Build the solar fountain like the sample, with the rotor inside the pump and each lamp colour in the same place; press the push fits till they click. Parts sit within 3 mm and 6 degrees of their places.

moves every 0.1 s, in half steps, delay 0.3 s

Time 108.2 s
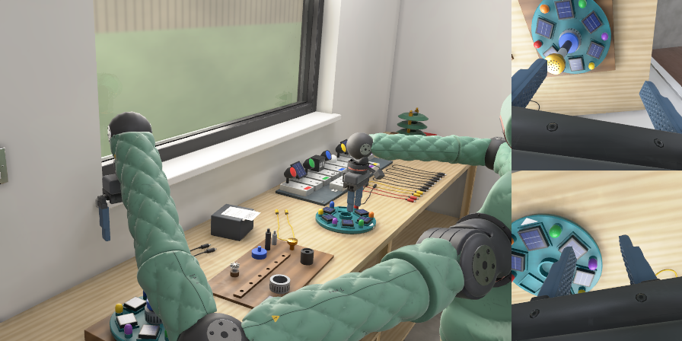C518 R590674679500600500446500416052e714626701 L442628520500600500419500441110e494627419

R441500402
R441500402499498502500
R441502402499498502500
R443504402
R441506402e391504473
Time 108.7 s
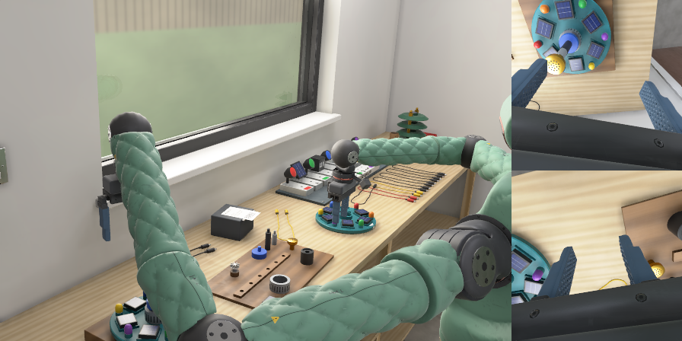C518 R574674654501600500446501416052e691626701 L442628520500600500419500441110e494627419

R441506402e390504469
R443508402499498502500e395504466
R443514402
R441506404
R443512404500498500500
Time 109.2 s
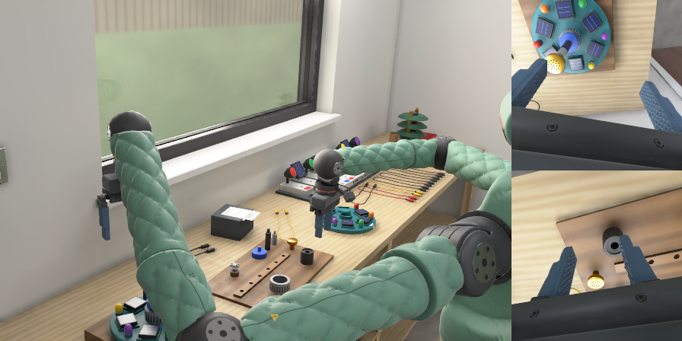C518 R558675629500600500447500415052e665626695 L442627520500600500419500441110e494626419

R444516400
R443516402
R443518402e401512436
R441520402499498502500
R443524404
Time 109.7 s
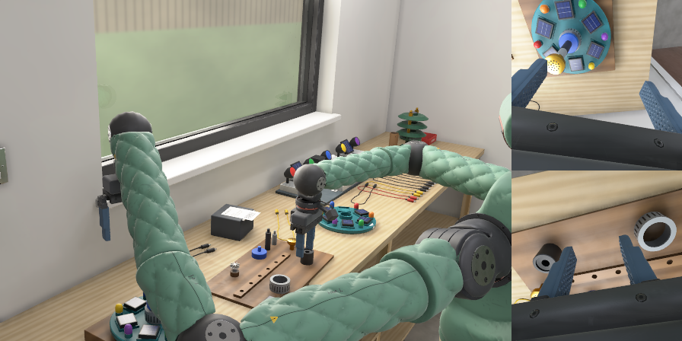C518 R542679604500600500448501414052e639629684 L442628520500600500419500441110e494627419

R444530406
R448534414
R462536432
R476534456e461524459
R491520481499498502500e478512475
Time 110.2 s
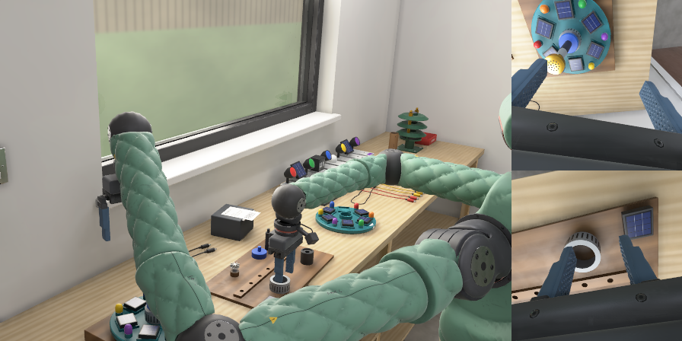C518 R527686579500600500449500414052e616632668 L442628520500600500419500441110e494627419

hold
hold
hold
hold
hold
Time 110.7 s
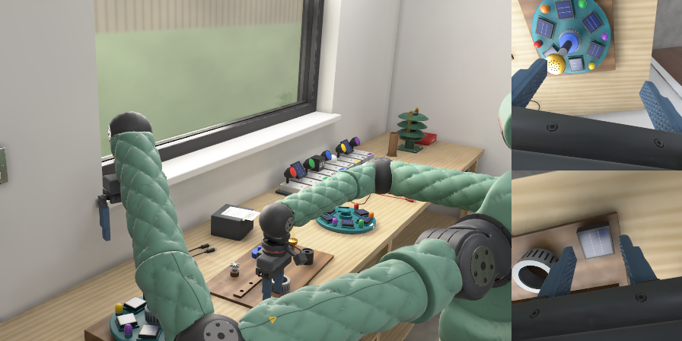C518 R520693569500600500450500413052e608636660 L442628520500600500419500441110e494626419

R502510499498502499500
R502520499
R504522501
R504514501
hold
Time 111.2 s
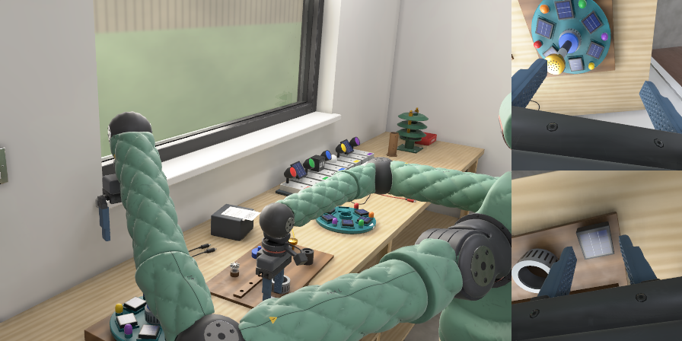C518 R520694569500600500450500414052e608636660 L442628520500600500419500441110e494626419

R502500499
R502496499500500500483
hold
hold
R502498501
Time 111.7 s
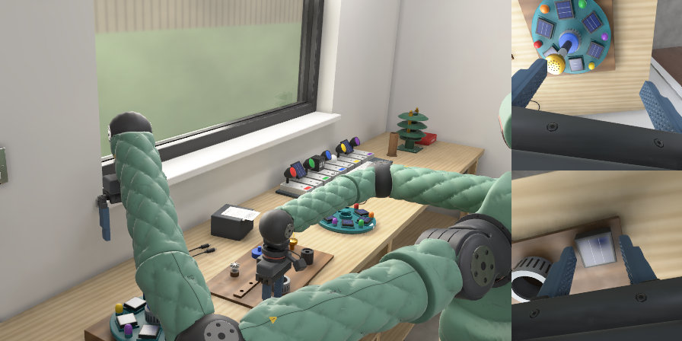C518 R520698569500600499449499414052e608639660 L442628520500600500419500441110e494626419

hold
hold
R502494501502500501494
R505470505
R509444513500498500500
R520428541500496500500
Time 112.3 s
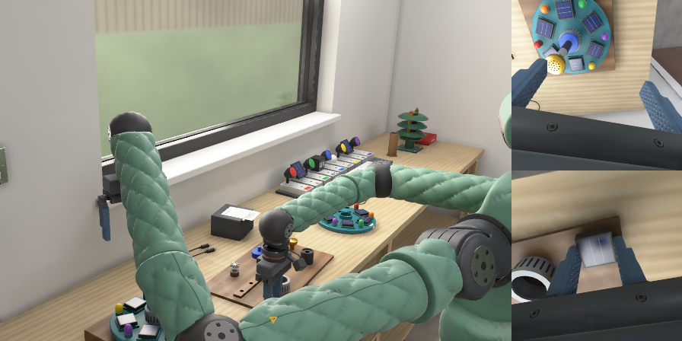C518 R520698569500600499449499414039e608639660 L442628520500600500419500441110e494626419

R532428566500492500500e541466542
R542436590500492500500e558468555
R547450597500492500500e564476556
R545466601500492500500e570488556
R546472606501492498500e574490555
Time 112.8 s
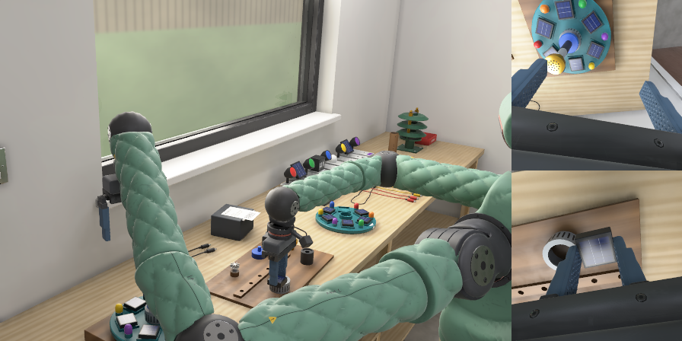C518 R525683579500600500453500412039e614632666 L442628520500600500419500441110e494626419

R547474602501492498500e572490548
R549484604500492500500e578500548
R548484606500492500500e577500543
R550490608500492500500e582498543
R548492606500492500500
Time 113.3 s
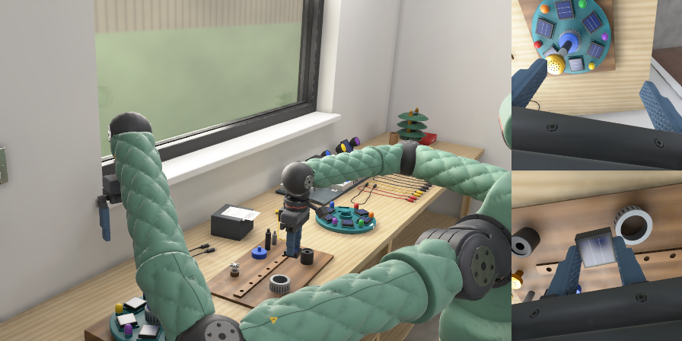C518 R536676605500600500459500409039e634627681 L442628520500600500419500441110e494627419

R548490606500492500500
R548492608502492501500
R548498606502492501500
R548498606500492500500
R549498604500492500500e572500519
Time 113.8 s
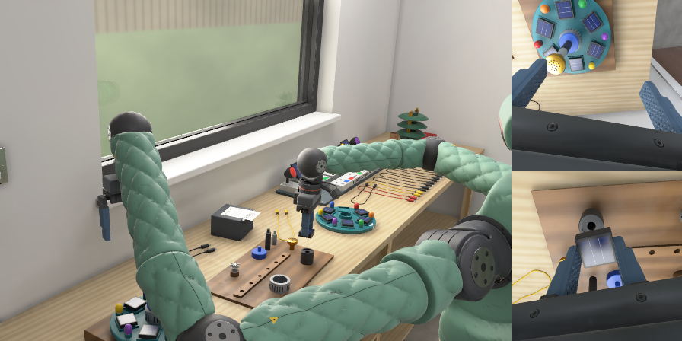C518 R548674633500600499466499406039e657626693 L442628520500600500419500441110e494627419

R550502608501492498500e572496517
R548502606502492501500
R549504604502492501500
R549504604500492500500
R548506608500492500500
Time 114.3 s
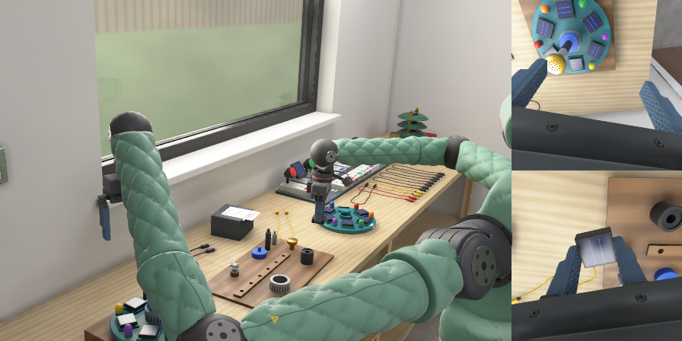C518 R560675660500600499473499404039e679626699 L442628520500600500419500441110e494627419

R548508608500492500500e551504503
R548512606502492501500
R550512607502490501500
R551518605502490501500
R547514604500492500500
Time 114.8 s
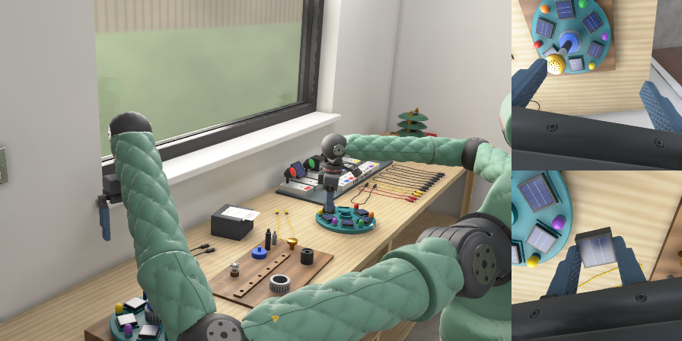C518 R572677688500600499480499402039e697628701 L442627520500600500419500441110e495627419

R548518606500492500500e525506500
R547520604502492501500e523506500
R545524601502492501500e519512499
R544528599502492501500e513510499
R538536576500494500500e504514499
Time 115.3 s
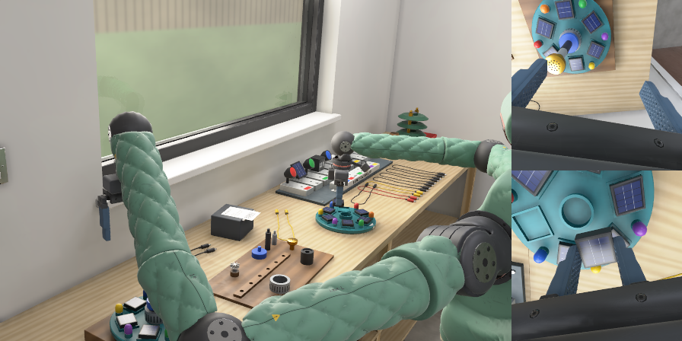C518 R584682715500600499488499401039e710629701 L442628520500600500419500441110e495627419

R526534550e496522499
R512518524e490516499
Re487504501
hold
hold
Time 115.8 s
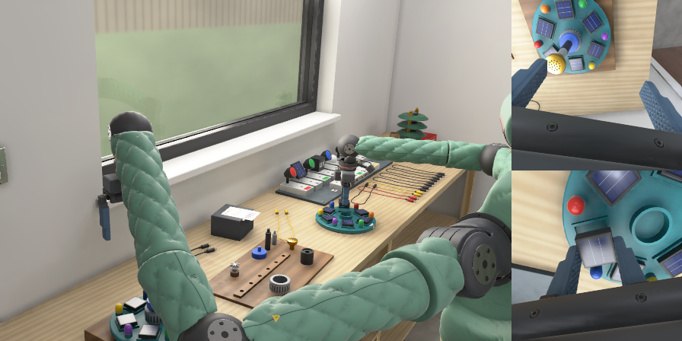C518 R593690734500600499493499400039e715632701 L442627520500600500419500441110e495627419

hold
hold
R502506499
R502514499501498502500
R502518499
R504514499
